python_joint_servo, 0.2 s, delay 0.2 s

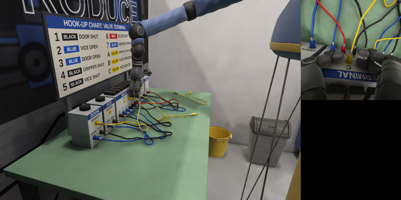R joints 70 59 -92 96 -68 -11 45, 722 -446 941, 6 6 -100, 19 98 6, 32, tips 0 -30 159, 15 25 160, -15 25 160. Torso joints 939. Base. Camera 673 595 1287, -3 -94 -33, -100 3 0
arm.servo_j([1.228, 1.035, -1.602, 1.675, -1.181, -0.198, 0.785])
arm.gripper.move(0.032)
arm.move_thumb(0.000, -0.030, 0.159)
arm.move_index(0.015, 0.025, 0.160)
arm.move_middle(-0.015, 0.025, 0.160)
torso.move(0.939)
base.move(0.000, 0.000, 0.000)

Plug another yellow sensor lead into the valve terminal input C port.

arm.servo_j([1.238, 1.044, -1.595, 1.692, -1.200, -0.193, 0.792])
arm.gripper.move(0.027)
arm.move_thumb(0.000, -0.026, 0.158)
arm.move_index(0.015, 0.024, 0.160)
arm.move_middle(-0.015, 0.024, 0.160)
